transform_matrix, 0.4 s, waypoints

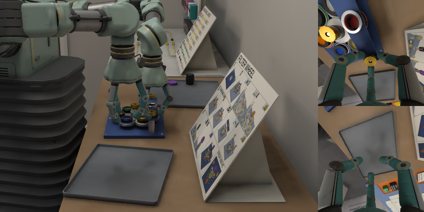R 457 -301 158, 0 0 -100, 69 -73 0, 46, tips 0 -31 146, 27 16 147, -27 15 146. L 484 -67 79, 0 0 -100, 94 33 0, 35, tips 0 26 146, 22 -13 147, -23 -13 146. Base. Camera 753 -1381 573, -17 93 -33, 98 19 1
right matrix: 0.728 0.686 -0.003 0.457 0.686 -0.728 0.004 -0.301 0.001 -0.005 -1.000 0.158; gripper: 0.046; thumb: 0.000 -0.031 0.146; index: 0.027 0.016 0.147; middle: -0.027 0.015 0.146
left matrix: -0.334 0.943 0.003 0.484 0.943 0.334 0.001 -0.067 0.000 0.003 -1.000 0.079; gripper: 0.035; thumb: 0.000 0.026 0.146; index: 0.022 -0.013 0.147; middle: -0.023 -0.013 0.146
base: 0.000 0.000 0.000

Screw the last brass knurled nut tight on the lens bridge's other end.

right matrix: 0.728 0.686 -0.003 0.458 0.686 -0.728 0.003 -0.301 0.000 -0.004 -1.000 0.158; thumb: 0.000 -0.030 0.146; middle: -0.026 0.015 0.146
left matrix: -0.989 0.151 0.002 0.484 0.151 0.989 0.004 -0.067 -0.001 0.004 -1.000 0.078; gripper: 0.036; thumb: 0.000 0.025 0.146; index: 0.023 -0.013 0.147
